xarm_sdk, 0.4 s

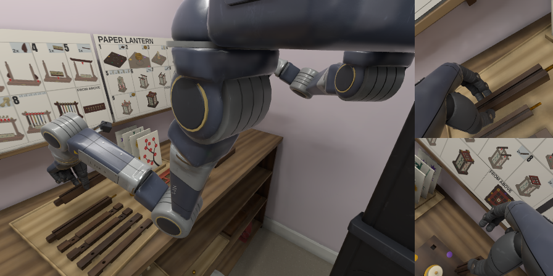R 649 -136 299, -1 11 -99, 79 60 6, 56, tips 15 12 125, 23 83 126, 6 82 125, -10 40 66, -21 39 60. L 495 399 105, -1 -14 -99, -92 -40 7, 17, tips 15 -31 124, 24 -63 125, 7 -63 125, -10 -42 57, -22 -42 51. Base. Camera -128 366 498, 76 -50 -41, -54 -84 3
right.set_servo_cartesian([649.4, -136.0, 299.0, 176.4, -5.2, 127.6])
right.set_gripper_position(495)
right.move_thumb(15.1, 11.5, 124.6)
right.move_index(23.5, 82.5, 125.7)
right.move_middle(6.3, 82.2, 125.2)
right.move_ring(-10.1, 40.3, 65.9)
right.move_little(-21.5, 38.7, 59.8)
left.set_servo_cartesian([494.8, 399.3, 104.9, 176.1, -7.3, -66.1])
left.set_gripper_position(152)
left.move_thumb(15.3, -30.8, 123.8)
left.move_index(23.6, -63.0, 125.2)
left.move_middle(6.5, -62.8, 125.3)
left.move_ring(-9.7, -42.2, 56.5)
left.move_little(-21.8, -41.8, 51.2)
base.move(0.0, 0.0, 0.0)

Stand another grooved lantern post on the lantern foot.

right.set_servo_cartesian([606.1, -98.0, 348.6, 169.9, -8.8, 143.4])
right.set_gripper_position(496)
right.move_thumb(15.4, 11.2, 124.2)
right.move_index(23.4, 82.5, 125.7)
right.move_middle(6.3, 82.7, 125.1)
right.move_ring(-10.1, 40.4, 65.5)
right.move_little(-21.2, 38.6, 59.9)
left.set_servo_cartesian([507.4, 310.0, 151.6, 169.6, -21.4, -71.5])
left.set_gripper_position(22)
left.move_thumb(16.3, -45.0, 119.5)
left.move_index(22.6, -56.2, 123.3)
left.move_middle(6.1, -55.1, 122.2)
left.move_ring(-10.2, -42.7, 56.1)
left.move_little(-21.2, -40.9, 51.8)
base.move(0.0, -0.1, 0.0)
